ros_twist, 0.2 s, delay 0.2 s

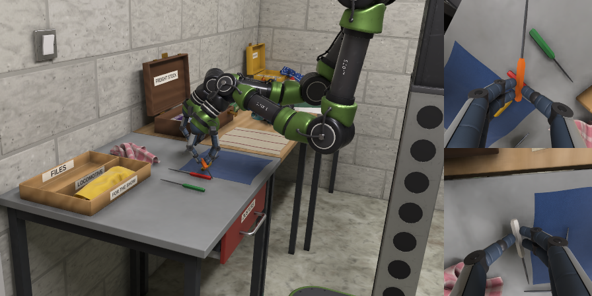R 634 -48 848, 0 0 -100, -100 -3 0, 7, tips 0 -13 146, 12 11 147, -12 13 147. L 502 163 869, 0 0 -100, 81 59 0, 7, tips 0 14 146, 12 -11 147, -12 -10 147. Base. Camera -34 1423 1381, 33 -88 -33, -93 -37 5

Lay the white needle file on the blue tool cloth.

right_twist: {linear: {x: -0.137, y: -0.011, z: -0.007}, angular: {x: 0.00, y: -0.03, z: -0.11}}
right_gripper: {position: 0.000}
right_thumb: {thumb_x: 0.000, thumb_y: 0.000, thumb_z: 0.000}
right_index: {index_x: 0.000, index_y: 0.000, index_z: 0.000}
right_middle: {middle_x: 0.000, middle_y: 0.000, middle_z: 0.000}
left_twist: {linear: {x: 0.000, y: 0.000, z: 0.000}, angular: {x: 0.00, y: 0.00, z: 0.00}}
left_gripper: {position: 0.000}
left_thumb: {thumb_x: 0.000, thumb_y: 0.000, thumb_z: 0.000}
left_index: {index_x: 0.000, index_y: 0.000, index_z: 0.000}
left_middle: {middle_x: 0.000, middle_y: 0.000, middle_z: 0.000}
cmd_vel: {linear: {x: 0.000, y: 0.000}, angular: {z: 0.00}}
